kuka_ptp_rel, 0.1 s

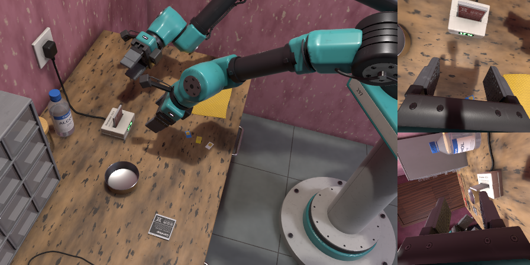R joints 14 62 75 -85 -41 -57, 895 -264 128, 70 64 -31, -20 -24 -95, 50. L joints -23 69 69 -45 19 30, 839 -102 99, 50 -25 -83, -46 -89 0, 75. Camera 950 558 853, -21 -60 -77, -97 22 9

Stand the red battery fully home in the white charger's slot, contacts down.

END
